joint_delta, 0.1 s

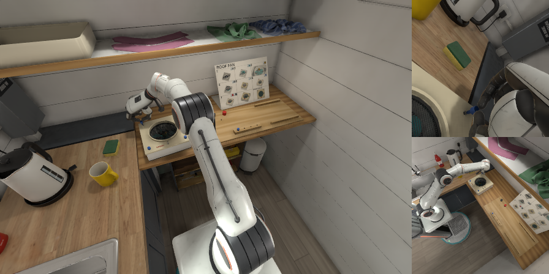R joints -3 50 60 31 65 -126, 829 188 99, 30 5 -95, 12 99 9, 0, tips 26 52 155, 26 80 157, 9 64 89, -15 61 80, -32 60 72. Torso joints 558. Camera 16 125 725, 63 -27 -73, -40 -92 0

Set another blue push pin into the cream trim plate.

R500502492494510506500t501511495i502490494m500500500r501499501l501500500
